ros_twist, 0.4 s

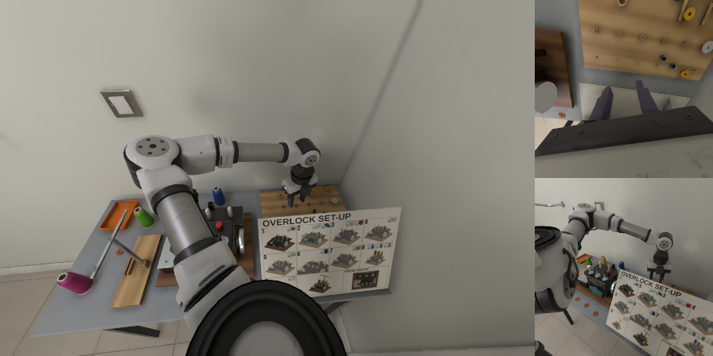R 660 -113 164, 0 0 -100, 46 -89 0, 41. Base. Camera 250 -1 715, 69 -1 -72, -1 -100 0

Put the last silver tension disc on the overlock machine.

twist: {linear: {x: 0.096, y: -0.189, z: -0.091}, angular: {x: 0.00, y: 0.00, z: 0.00}}
gripper: {position: 0.041}
cmd_vel: {linear: {x: 0.000, y: 0.000}, angular: {z: 0.000}}
